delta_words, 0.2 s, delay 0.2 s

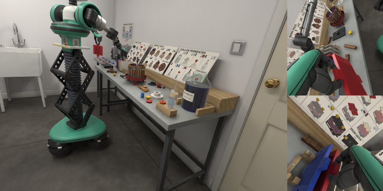R -219 250 1894, 7 99 -12, 87 -1 50, 11, tips 14 29 124, 15 67 125, 6 44 65, -10 40 58, -21 40 53. L -540 108 1901, 7 99 11, -82 0 58, 13, tips 15 -26 124, 15 -64 125, 7 -45 63, -11 -43 57, -22 -42 51. Base. Camera 1184, 4 35 94, 99 -10 0

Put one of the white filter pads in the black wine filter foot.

R up 24 tipaway 0 close 11t503527489i504471489m500501497r499501499l500501498 L up 1 close 13t504463484i507535483m500500500r500500500l500500500 B500500500
